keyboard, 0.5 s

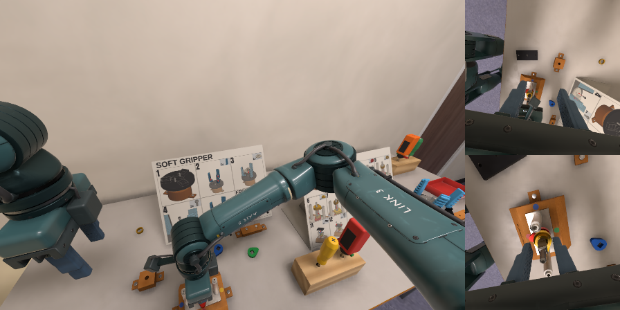R -79 499 179, -1 100 1, -30 -1 96, 34. L -238 282 152, 0 100 1, -29 -1 96, 50. Base. Head -8 32. Camera 592, 0 53 85, 100 0 0

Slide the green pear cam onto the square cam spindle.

R> d38 r77 w5
